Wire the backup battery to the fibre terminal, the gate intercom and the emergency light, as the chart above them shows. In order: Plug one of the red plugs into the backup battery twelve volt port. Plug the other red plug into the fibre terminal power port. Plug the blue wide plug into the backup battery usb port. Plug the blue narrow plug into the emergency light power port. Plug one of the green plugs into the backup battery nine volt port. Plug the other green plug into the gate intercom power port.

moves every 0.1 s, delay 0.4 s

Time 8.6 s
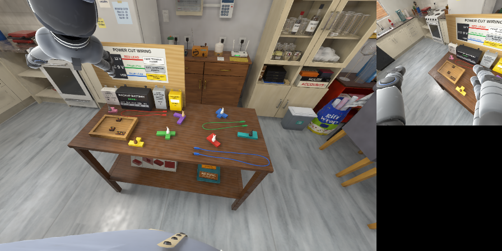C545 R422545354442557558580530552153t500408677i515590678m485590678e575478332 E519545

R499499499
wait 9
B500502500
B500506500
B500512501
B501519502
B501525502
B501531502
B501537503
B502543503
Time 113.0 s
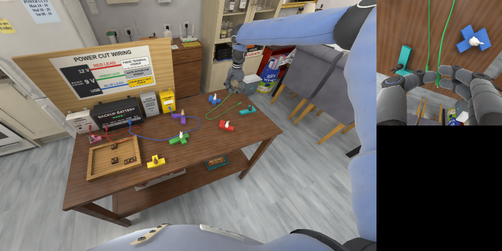C549 R578643454510599507435502576003t500484659i515507661m485511660e619528358 E502548

R442470474515486502500t500509495m500492496e508487490
R440477473513485502500e502491495
R439487473509485502500t500510495i500491495m500492496e495496501
R439494473506485502500t500511494m500491495e490500506
R439498474504485501500e487502509
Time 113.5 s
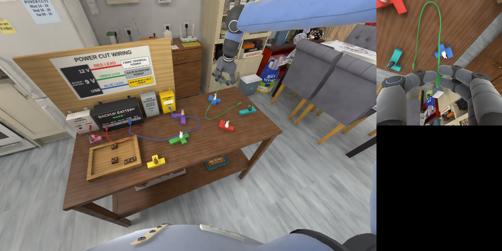C549 R553619444505592538421480558002t500484659i515507661m485511661e631511348 E502548

R438499474503484501500t500512493i500490494m500490495e483503511
R439500474502484502500e481503511
R438499473502484502500e480504512
R439499474502485502500t500513492i500488493m500489494e479504512
R439500474502485502500e477506513
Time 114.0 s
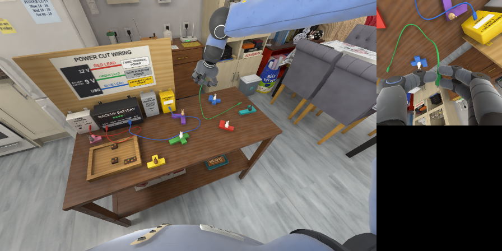C549 R521614430491586551409472531002t500485659i515507661m485511661e626507349 E502548

R439499474501484502500t500514491m500488493e475508513
R439499474500484502500e473508513
R439499475498484501500t500515491i500487492m500487493e470504512
R439500475496484500500e464505513
R438505475493485498500t500516490e458506514
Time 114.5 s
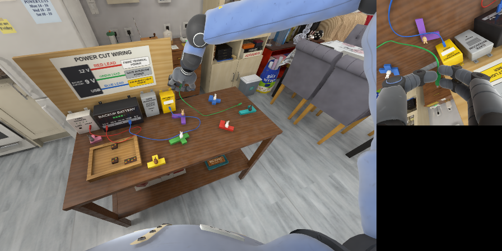C549 R488614416475583549405469503002t500485659i515507661m485511661e612507355 E502548

R439512476490485496500t500517489i500486491m500486492e449510515
R441522478487486494500e443514515
R446533480486487493500e439521515
R455544482486489493500e440530514
R463552485487491493500e442534511
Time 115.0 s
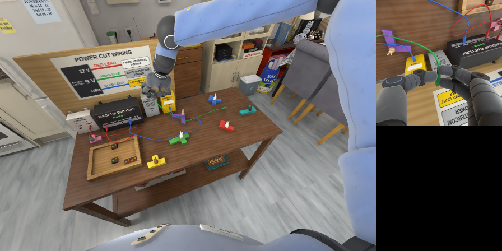C549 R456616402464587534407470479002t500485660i515507661m485511661e592507362 E502548

R472555489489493493500e447535508
R479552492492495494500e456536506
R488544495495498496500e470531504
R495535497497500498500
R498522498499500499500
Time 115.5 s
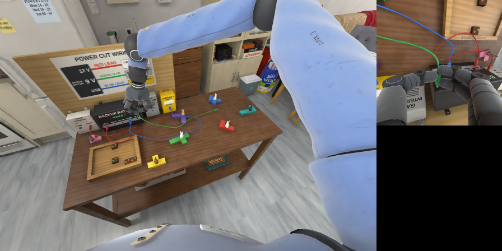C549 R432638392472596504409475466002t500485660i515507661m485511661e560518369 E502548

R500513499
R500506499500500500500
hold
hold
hold
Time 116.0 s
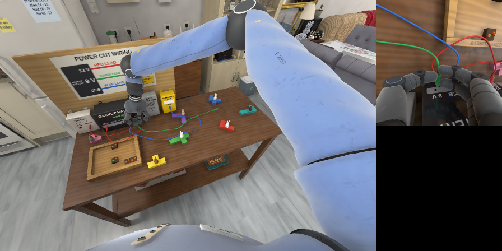C549 R427657391478597495409478465002t500485660i515507661m485511661e546532371 E502548

hold
hold
R500499500
hold
hold
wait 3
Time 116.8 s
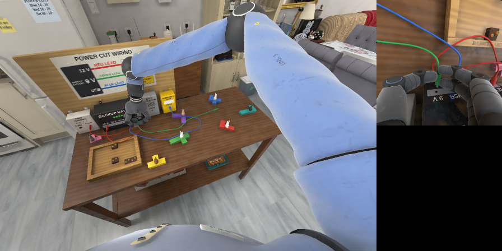C549 R428658391478597495409478465002t500485660i515507661m485511661e546533371 E502548

hold
R499499503500499500500
R499499507
R498500507
R497500506
R497501504
R497501504
R497501505
R497500506
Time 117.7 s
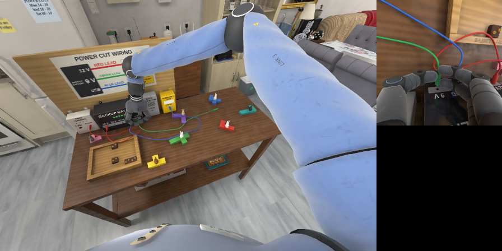C549 R427659393478597495409477464002t500485660i515507661m485511661e545534371 E502548

R497499507
R497498508
R496498509
R496499508
R497499508500500500500
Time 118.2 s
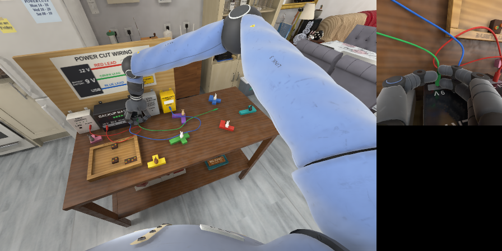C549 R426659396478597495409477464002t500485659i515507661m485511660e543535371 E502548

hold
hold
R498499506
R498499503
R499499501
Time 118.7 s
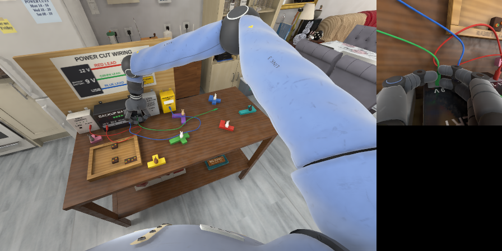C549 R425659397478597494410477464002t500485660i515507661m485511661e542535372 E502548

R500499499e499499500
Re498499500
hold
hold
hold
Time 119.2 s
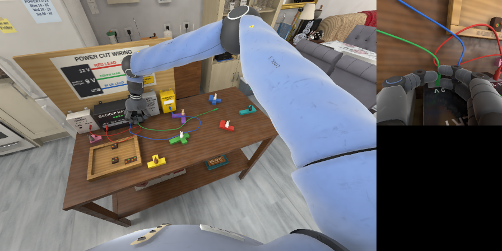C549 R426659397478597495410477464002t500485660i515507661m485511661e543535371 E502548

R499499501t500515490i500488492m500488493
Rt500505496i500500496m500498497
Rt500494498i500512498m500509499
Rt500489500i500516499m500513500
R499499499t500488501i500517500m500514500
Rt500493501i500509501m500513501
Rt500498500
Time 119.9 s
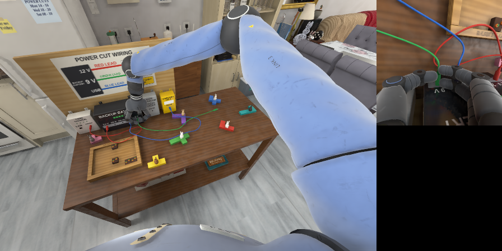C549 R426660397478597495410477464002t500485659i515508660m485511660e543535371 E502548

Rm500506500
Rm500503500
Rm500501500
R500498498m500499500
R501494496
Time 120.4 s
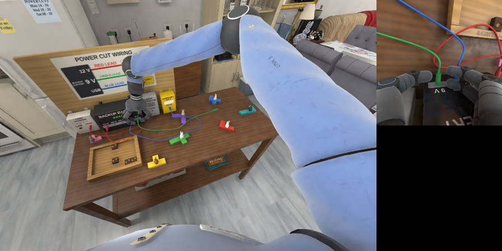C549 R426660397478597495410477464030t500474659i515524660m485527660e543535371 E502548

R502489493m500497500
R504480487m500496500
R506472481
R508464478e514477497
R509461477e515475496
R510465481501501501500e519477496
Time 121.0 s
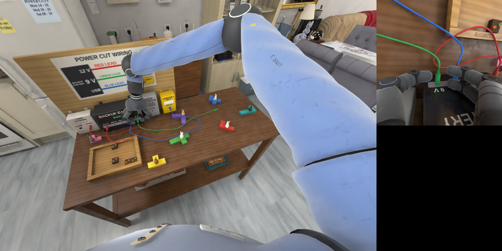C549 R426658395478597495409477464030t500474659i515524660m485527660e544533371 E502548

R513474487503503503500e526485498
R520484497505505505500
R526492505508508507500
R534497511510511509500
R542499514512514510500
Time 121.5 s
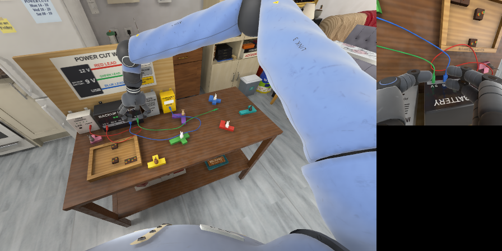C549 R431640385477597496409477465028t500474659i515524660m485524660e553521369 E502548

R551500518512516511500e573512493
R556500521512518512500e573514489
R559500523511519511500e571517486
R559501523509520509500e566518484
R559501524506520508500e559516482
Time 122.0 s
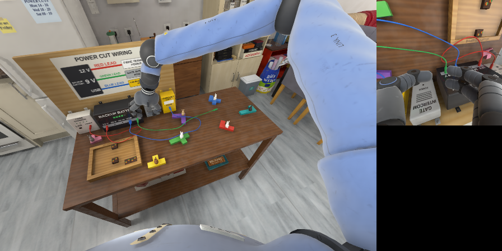C549 R444636388466593513408471474028t500474659i515524660m485524660e579521369 E502548

R559500525503520506500e552512481
R559499525500520505500e545509481
R559499525498520504500e540507481
R559499525495519503500e535502481
R559499525492519502500e528499483
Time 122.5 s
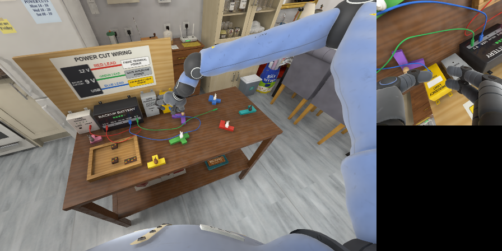C549 R477636403460580545411454502028t500474659i515524660m485524660e614528361 E502548

R559497527489520500500e521495486
R558497527486520500500e515495489
R554497526484520499500e508492493
R551499524482518499500e502494497
R543503520481515499500
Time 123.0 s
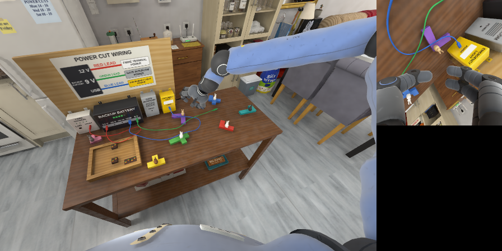C549 R510636417472580552422449536028t500474659i515524660m485524660e635530351 E502548

R535509517482513498500
R526518513485510498500
R518526509488507498500
R510529505492504498500e486515512
R503526502496502499500e488513510
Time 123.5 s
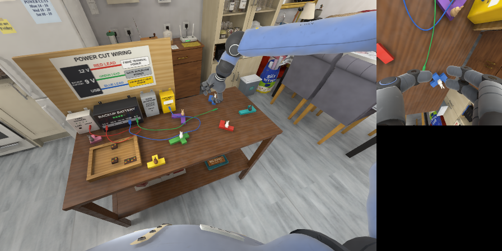C549 R539637430486593533440466572028t500474659i515524660m485524660e639527347 E502548

R500518499
R499510499
R499503499
hold
R499499499
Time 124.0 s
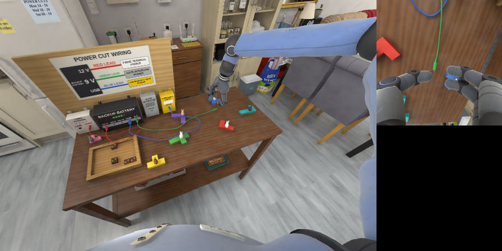C549 R548650434491598515449482584028t500474659i515524660m485524660e633533352 E502548

hold
R499500499
R499506499499502500500
R499514500499505500500
R499521500500506499500
R498523500501506499500
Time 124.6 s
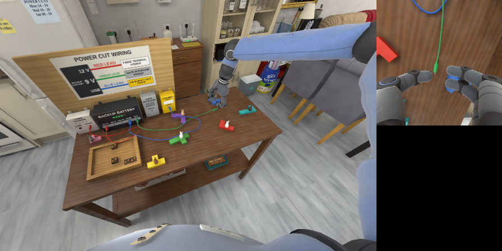C549 R548653434491598515449482584028t500474659i515524660m485524660e633535352 E502548

R498523499501505500500e496514504
R499521499e497513503
R500516499500501500500
R500511499
R499505499
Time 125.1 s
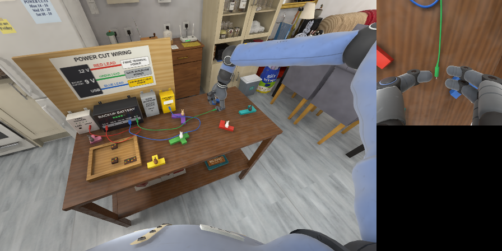C549 R548662435493599515455483588028t500474659i515524660m485524660e631540354 E502548

hold
hold
Rt500503501i500495500m500495501
hold
Rt500503501i500495500m500495500
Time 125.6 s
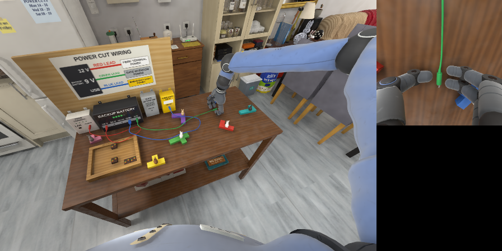C549 R548670435493599515458483589027t500475658i515524660m485524660e630544355 E502548

Rt500503501i500495500m500494500
Rt500503500i500495500m500494499
Rt500503500i500495500m500495500
Rt500503500i500495500m500495500
Rt500503501i500495500m500499500
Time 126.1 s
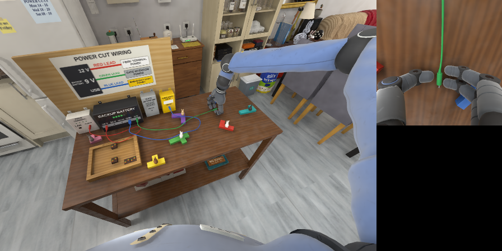C549 R548670435493599515458483589019t500478658i515519660m485519660e630544356 E502548

Rt500504501i500495500m500501500
Rt500504500i500495500
Rt500504500i500495500
Rt500499500i500498500
Rt500502498i500497498m500496498
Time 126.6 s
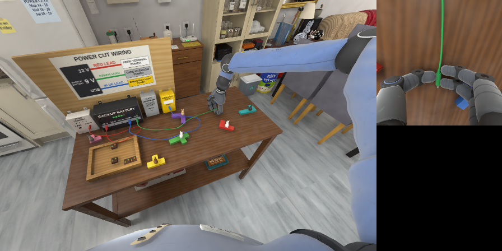C549 R548670435493599515458483589008t500483658i515512660m485513660e630544355 E502548

hold
Rt500503499m500496499
hold
hold
R499495499
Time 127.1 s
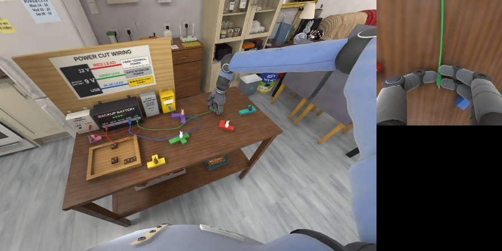C549 R548670435493599515458483589004t500485658i515509660m485514660e630544355 E502548

R499489499
R498480498502499500500
R496471496503498500500t500504498i500497499m500497499
R490461492506496500500e510481492
R483453487509493500500t500505497i500496498m500496498e511475490
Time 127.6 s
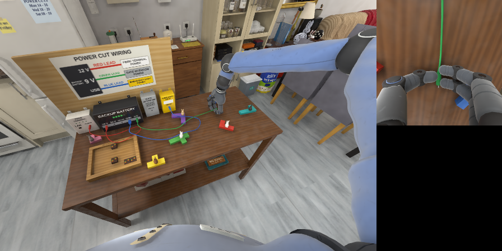C549 R548669435493599515458483589003t500485658i515509660m485513660e630544355 E502548

R477447482511490500500t500506497i500495497e514473487
R473445478513488501500m500495498e515475485
R468446476515485501500i500494497e514476485
R465450473515483500500t500507496e511479487
R461454470515481499500t500508496i500493497m500494497e507482490
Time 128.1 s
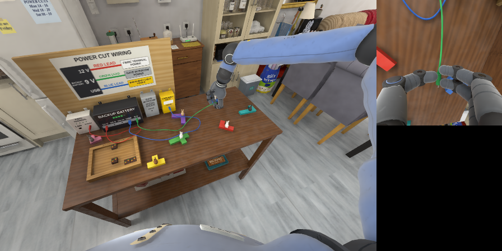C549 R543651431491596526451473583003t500485659i515509660m485513660e635535351 E502548

R457459468515479499500e505486492
R455466468514477498500e503489495
R452473469512475497500t500509494i500492495m500492496e497492500
R448481475508475496500e486495508
R445490482505475495500t500510494i500491495e478498514
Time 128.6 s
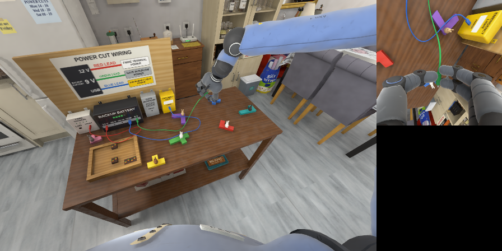C549 R525624418480586547429454554003t500486659i515509661m485512660e641521345 E502548

R441498490500475494500e468499520
R438504496496475493500t500511493i500490494m500491495e458499524
R437512503493476493500e446504528
R438519507491477492500t500512493m500490495e439507529
R441527509490480492500e432512529
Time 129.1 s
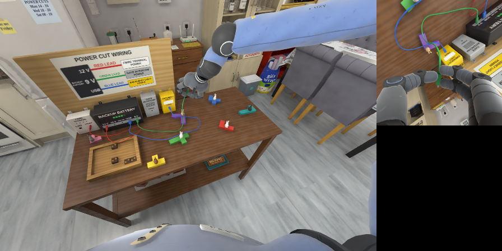C549 R498614405464580548411455510003t500486659i515508661m485512660e633515348 E502548

R445534509489482492500t500513492i500489493e430515526
R453543508488485493500t500514491i500488493m500489494e431522523
R460548507489488493500
R469551505490491494500
R477548503492493495500t500515490i500487492m500488493
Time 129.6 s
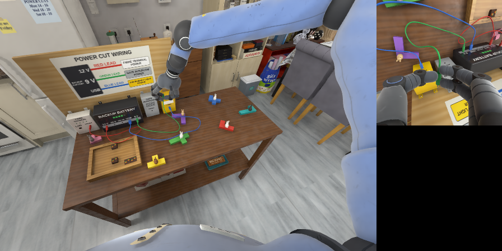C549 R466624407463591519408467478002t500486659i515508661m485512660e603516362 E502548

R488540502495496497500e466526507
R494530500498499498500e480519504
R499519499t500516490i500486492m500487493e492513502
R499512498
hold
